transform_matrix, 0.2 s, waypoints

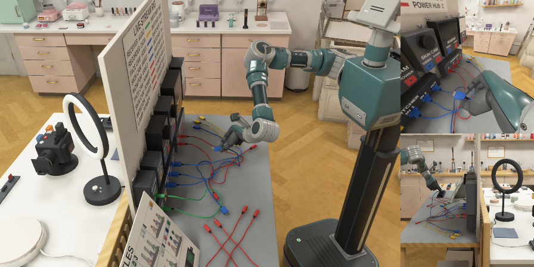R 587 -63 177, 58 -20 -79, -32 -95 1, 7, tips 16 32 124, 15 62 125, 6 45 63, -10 43 56, -22 42 51. Base. Camera 950 898 972, -23 -78 -58, -95 30 -3
matrix: 0.753 -0.317 0.577 0.587 -0.248 -0.948 -0.198 -0.063 0.610 0.006 -0.793 0.177; gripper: 0.007; thumb: 0.016 0.032 0.124; index: 0.015 0.062 0.125; middle: 0.006 0.045 0.063; ring: -0.010 0.043 0.056; little: -0.022 0.042 0.051
base: 0.000 0.000 0.000

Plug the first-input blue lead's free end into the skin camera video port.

matrix: 0.747 -0.342 0.571 0.602 -0.268 -0.940 -0.212 -0.094 0.609 0.006 -0.793 0.214; gripper: 0.000; thumb: 0.016 0.042 0.121; index: 0.017 0.051 0.122; middle: 0.006 0.045 0.062
